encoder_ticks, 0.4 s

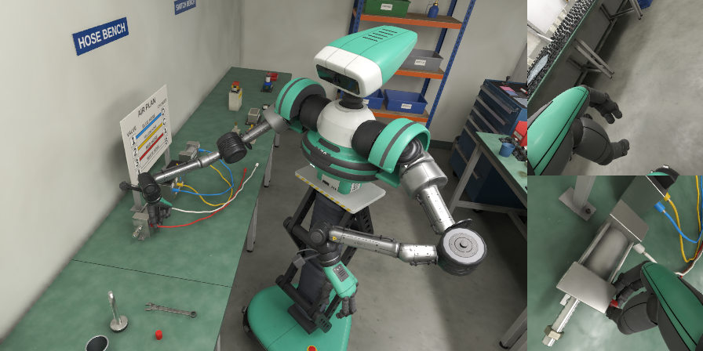R joints 45 24 -17 37 19 -93 131, 518 -411 59, 25 27 -93, -72 -59 -37, 3, tips 13 37 123, 24 59 125, 6 51 125, -10 40 59, -21 39 54. L joints 50 64 -77 127 46 -115 154, 307 301 173, 1 0 -100, 5 -100 0, 32, tips 15 -23 124, 24 -71 125, 6 -71 125, -10 -40 66, -22 -39 59. Torso joints 402. Base. Camera 869 597 992, -55 -62 -56, -77 63 6
2564,2316,1852,2473,2266,989,3533,3,13,37,123,24,59,125,6,51,125,-10,40,59,-21,39,54,2612,2775,1171,3497,2567,736,3801,32,15,-23,124,24,-71,125,6,-71,125,-10,-40,66,-22,-39,59,402,0,0,2048

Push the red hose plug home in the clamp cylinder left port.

2569,2313,1854,2463,2262,994,3531,0,25,90,83,17,25,108,3,21,103,-10,42,56,-21,40,52,2612,2773,1171,3494,2568,736,3799,32,15,-23,124,24,-71,125,6,-71,125,-10,-40,66,-21,-39,59,402,1,-1,2048
